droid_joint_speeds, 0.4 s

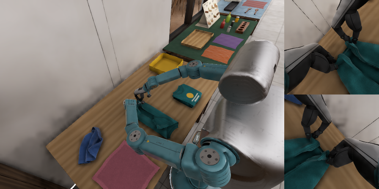R joints 78 13 -96 56 61 -38 40, 640 -53 834, -3 9 -100, 95 31 0, 0, tips 16 36 125, 22 50 126, 4 49 125. L joints 72 13 -83 56 54 -43 35, 640 54 833, -3 -9 -100, -95 31 0, 1, tips 17 -35 125, 22 -51 126, 5 -50 126. Torso joints 319. Base. Camera 123 459 1719, 45 -48 -75, -78 -62 -7

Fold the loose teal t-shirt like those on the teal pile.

[0.10, 0.20, 0.01, 0.47, -0.18, -0.20, 0.30, 1.00, 0.000, 0.000, 0.000, 0.000, 0.000, 0.000, 0.000, 0.000, 0.000, 0.10, 0.20, -0.07, 0.46, -0.09, -0.18, 0.29, 1.00, 0.000, 0.000, 0.000, 0.000, 0.000, 0.000, 0.000, 0.000, 0.000, -0.001, 0.000, 0.000, 0.000]
